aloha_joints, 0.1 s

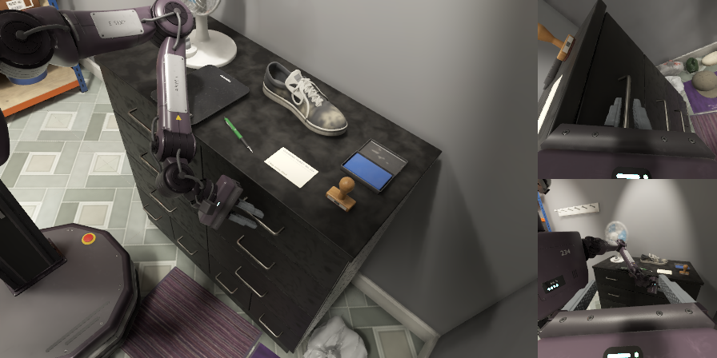R joints 64 53 -44 103 -57 63 -124, 420 -61 419, -38 92 -7, 92 38 6, 110. L joints 42 84 -81 121 6 -68 -130, 494 428 91, 68 51 -52, 0 -71 -71, 20. Torso joints 598. Camera 771 63 802, -36 52 -77, 74 66 10
[0.740, 1.458, -1.417, 2.103, 0.102, -1.182, -2.265, 0.18, 1.118, 0.929, -0.767, 1.796, -0.987, 1.100, -2.163, 1.00, 0.598]

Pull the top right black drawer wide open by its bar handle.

[0.739, 1.451, -1.417, 2.085, 0.104, -1.168, -2.266, 0.18, 1.117, 0.929, -0.767, 1.796, -0.987, 1.101, -2.163, 1.00, 0.598]
